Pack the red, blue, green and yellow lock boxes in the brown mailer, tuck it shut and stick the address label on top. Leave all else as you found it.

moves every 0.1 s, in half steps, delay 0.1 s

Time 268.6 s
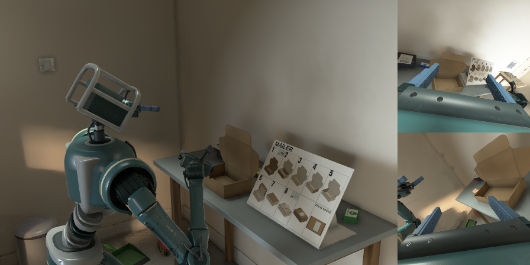C517 R493643641500514599590542494110e490691536 L452605701599512500503477403110e353657718

hold
R500494500 L500494500
R500482500e500482500 L500482500e500482500
R500466500e498464500 L500466500e500466500
R500452500e502454500 L500452500e500452500
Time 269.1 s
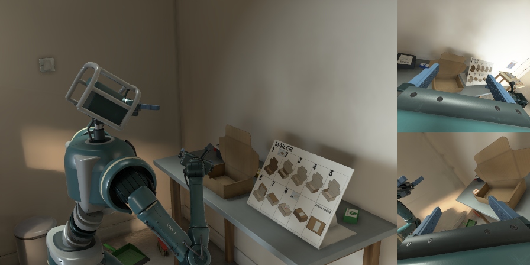C517 R493641641500514599590542494110e490689536 L452603701599512500503477403110e353655718

R500448500e505452505 L500448500e500446504
R500450500e505454505 L500450500e500448502
R500454500e502456502 L500454500e500454500
R500458500e498458500 L500458500e500460500
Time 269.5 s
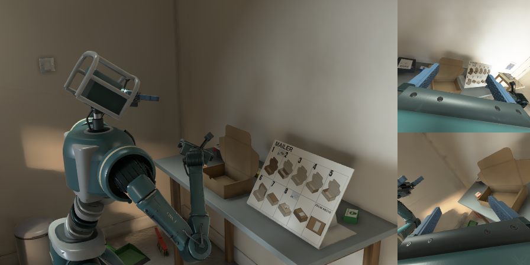C517 R493630641500514599590542494110e491679537 L452592701599512500503477403110e353644719

R500466500e493462493 L500468500e500470496
R500482500e491476491 L500484500e501486494
hold
hold
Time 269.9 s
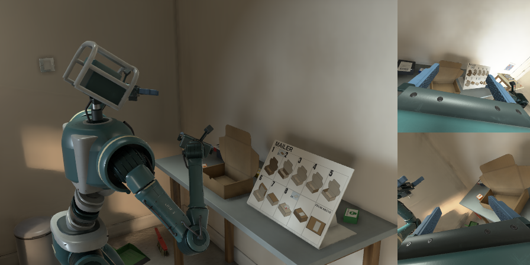C517 R493625641500514599590542494110e490672536 L452587701599512500503477403110e353638718

hold
hold
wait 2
B500498501
R500500500 B500496502
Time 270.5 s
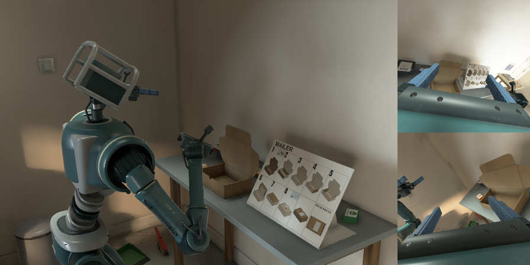C517 R493625641500514599590542494110e490672536 L452587701599512500503477403110e353638718

B500493504
B500492505
B501490506
B501488506
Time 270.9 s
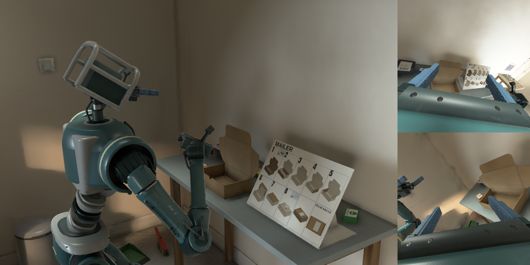C517 R494625640499514599590542494110e492672535 L452587699599512501504477403110e353638715

B501486507
B500485508
B501483510
B501481511
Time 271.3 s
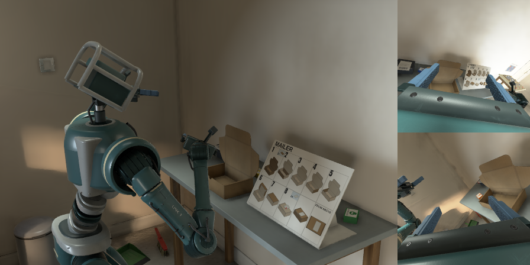C517 R496625637497514599591542496110e496672532 L453587696599512503506477403110e353638710

B501479512
B501478512
B501476513
B501475514
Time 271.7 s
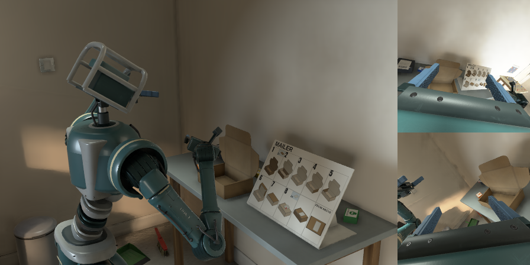C517 R499625633494514599591542499110e503672528 L454587690599512507509477403110e354638701

B501473515
B502471516
B502470517
B502469517
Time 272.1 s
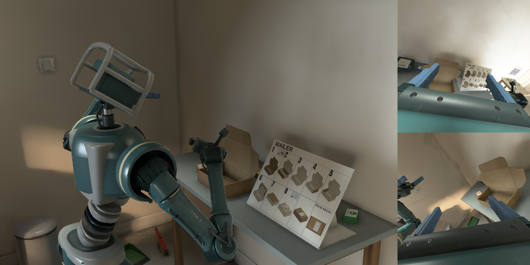C517 R503625628490514598591542503110e512672523 L456587683599512511513477404110e356638689

B502468518
B502466519
B502465519
B502464520
